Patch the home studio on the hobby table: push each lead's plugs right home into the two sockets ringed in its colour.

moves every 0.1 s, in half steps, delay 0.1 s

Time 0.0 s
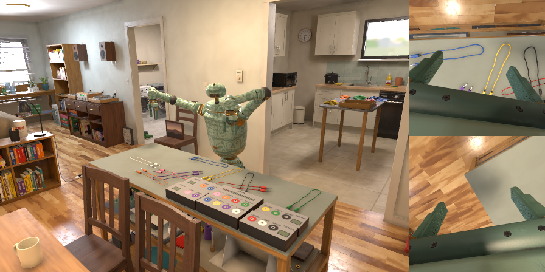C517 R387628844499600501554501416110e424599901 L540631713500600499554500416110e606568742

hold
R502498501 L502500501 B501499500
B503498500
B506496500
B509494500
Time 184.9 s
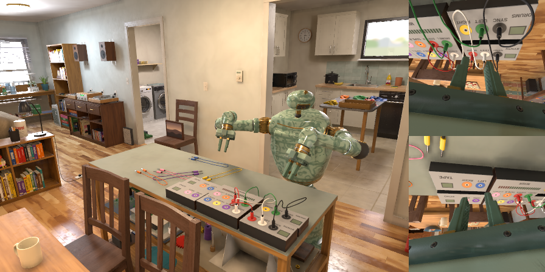C517 R520638637473583452593510466028e526621730 L589637540450582473547500412027e683616567

R495510511519474522500
R495512511517474521500
R495512511517474521500
R492512512519474522500
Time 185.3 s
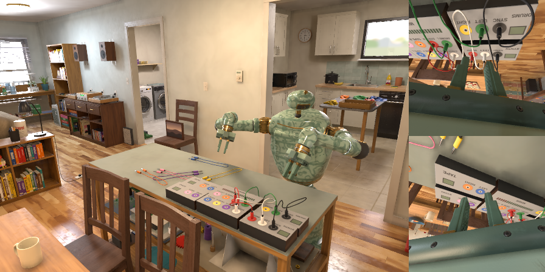C517 R518641640469585458595529488028e526621729 L589637540450582473547500412027e683616567

R492514512520474520500
R493514515519474519500
R493514515517474521500
R491516513517474521500
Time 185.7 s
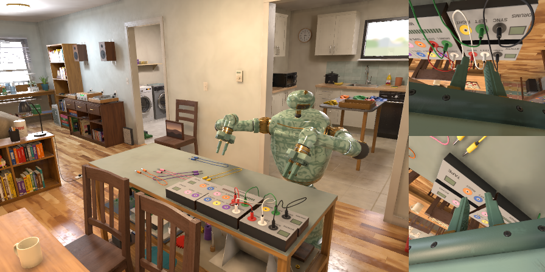C517 R517644642464586464590543512028e526622729 L589637540450582473547500412027e683616567

R491518513517474521500
R491516513517474521500
R491516513517474521500
R493518515519474522500
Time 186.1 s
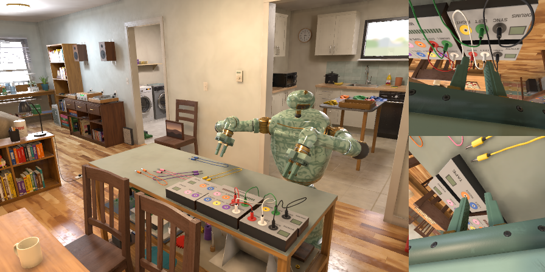C517 R515648645457584467577553536028e526624731 L589637540450582473547500412027e683616567

R491518513519474522500
R491516513517474521500
R490516515517476521500
R489516514517476521500
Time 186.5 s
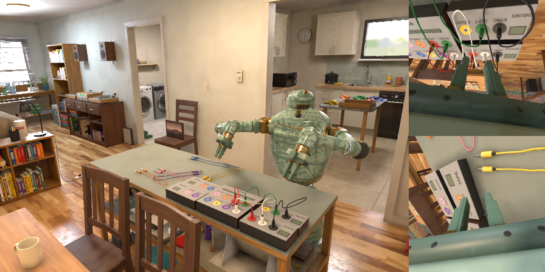C517 R513652648451582470559557557028e527627733 L589637540450582473547500412027e683616567

R491518511517474521500
R492518512517474521500
R491520513517474521500
R490518512519474522500
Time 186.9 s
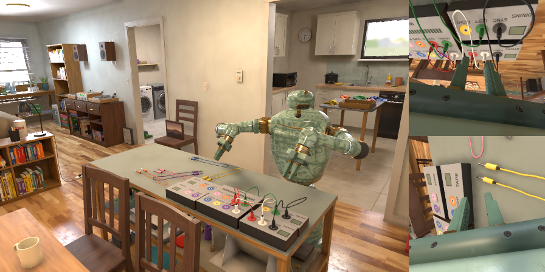C517 R510656650444577471537555575028e527629736 L589637540450582473547500412027e683616567

R491518511519474519500
R491520511519474519500
R491520511517474521500
R491520511517474521500
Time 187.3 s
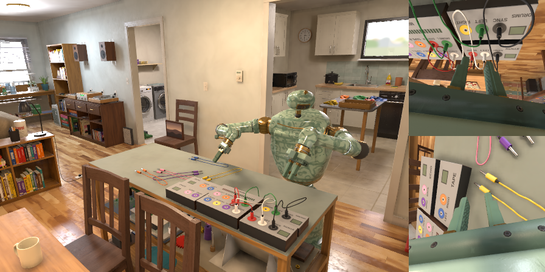C517 R508661653439573470513547587028e528632739 L589637540450582473547500412027e683616567

R491520511517474521500
R490520508517474521500
R490520508519474522500
R491520506519474522500
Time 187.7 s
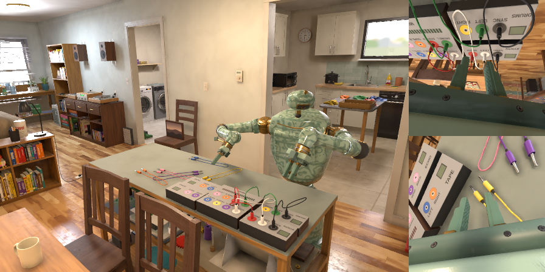C517 R506665655434568467488534593028e529633744 L589637540450582473547500412027e683616567

R491522506517472521500
R491520506517474521500
R492522505517474521500
R491522499517474521500
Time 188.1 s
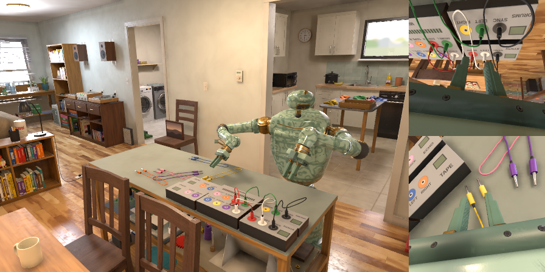C517 R504670656431562462465517592028e531635748 L589637540450582473547500412027e683616567

R491522499516476520500
R494516498512480515500
R497510501508486510500
hold
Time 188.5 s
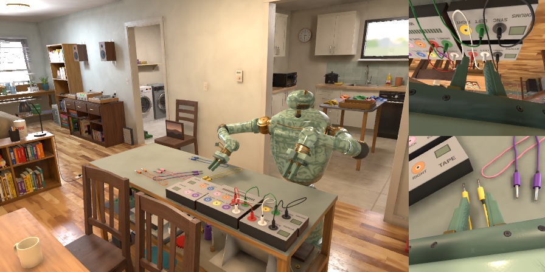C517 R502675655430558457449502586028e532635750 L589637540450582473547500412027e683616567

R500500500
R500498500500500500500
hold
R500500500
R489506495
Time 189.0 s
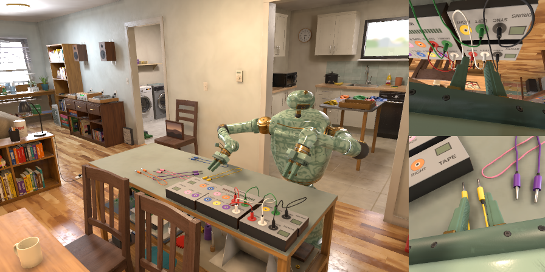C517 R502675655430557457447500585028e532636751 L589637540450582473547500412027e683616567

R478516490500498500500
R473524487
R471530486
R474534488
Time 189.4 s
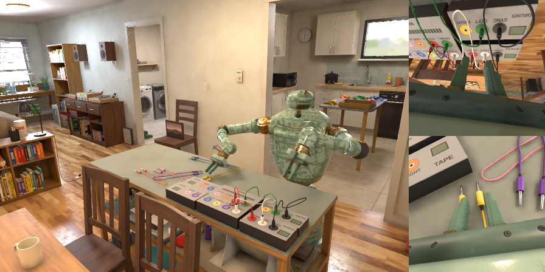C517 R497679653431557456447500585028e532637749 L588637540450582473547500412027e683616567

R479536491
R489528495
R497518498
hold
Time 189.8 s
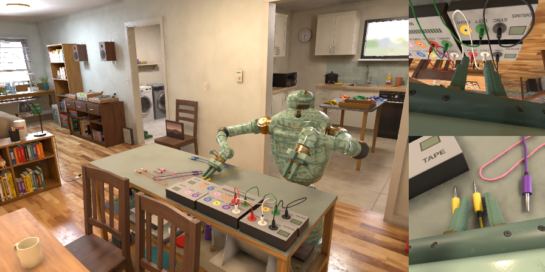C517 R493686651431557456447500584028e531640747 L588637540450582473547500412027e683616567

hold
hold
R502502501501496498500
R502502501501494498473
hold
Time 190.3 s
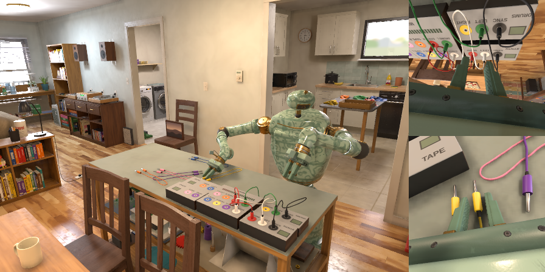C517 R493687651431557455445499584028e531640747 L589637540450582473547500412027e683616567

R502502501498500499500
hold
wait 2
R501498498
R505484496494500494500
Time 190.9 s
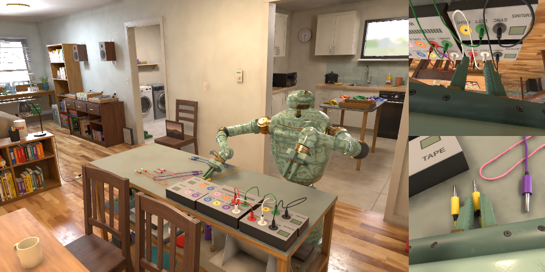C517 R493687652431557455445500583013e532640747 L589637540450582473547500412027e683616567

R508464491487500487500
R516440482479500481500
R526426471474500478500
R535422461473500475500e493474496
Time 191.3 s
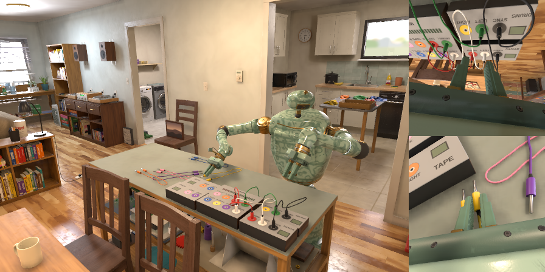C517 R494680649436558449445512583013e531637749 L589637540450582473547500412027e683616567

R539422454471500474500
R544424450471500474500
R546424447471500474500
R549424443471500474500
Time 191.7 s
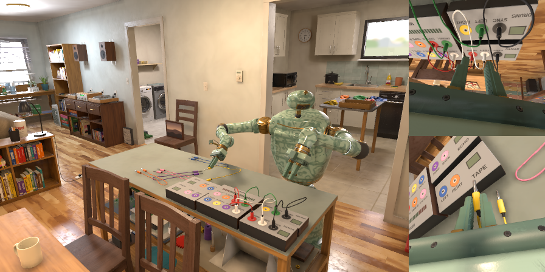C517 R502663639447557437451539578013e530633746 L589637540450582473547500412027e683616567

R549424443471500474500
R550426442471500474500
R551426440471500474500
R551424440471500474500
